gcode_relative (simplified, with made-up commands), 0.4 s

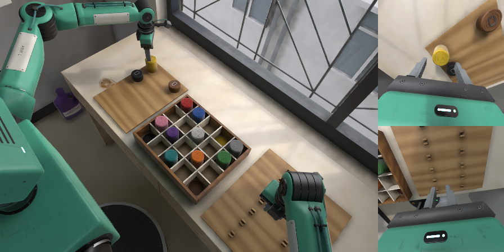R 503 -381 189, 0 0 -100, 1 -100 0, 25. L 696 442 118, 1 0 -100, -71 -71 0, 73. Base. Camera 191 -337 935, 38 38 -85, 73 -68 2

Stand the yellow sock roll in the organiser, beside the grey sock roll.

T2 G91 G1 X-0.4 Y-0.1 Z-13.9
